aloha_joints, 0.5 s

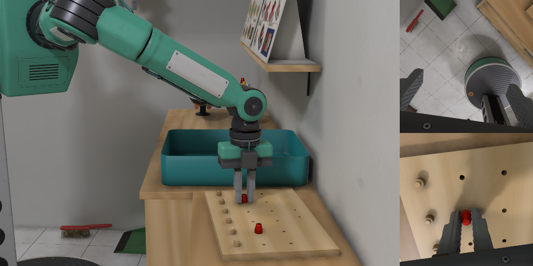R joints 66 106 -97 93 -84 59 -81, 292 -745 30, 1 0 -100, 91 -41 1, 15. L joints 143 53 -125 94 120 -98 33, 552 371 437, 0 0 -100, 0 -100 0, 110. Torso joints 610. Base. Camera -349 -1546 431, 53 81 -24, 84 -55 0
[2.487, 0.921, -2.182, 1.634, 2.089, -1.708, 0.582, 1.00, 1.147, 1.851, -1.692, 1.620, -1.467, 1.030, -1.417, 0.13, 0.610, 0.000, 0.000, 0.000]

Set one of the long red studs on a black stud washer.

[2.487, 0.920, -2.182, 1.633, 2.089, -1.708, 0.582, 1.00, 1.149, 1.869, -1.659, 1.633, -1.467, 1.066, -1.419, 0.00, 0.610, 0.000, 0.000, 0.000]
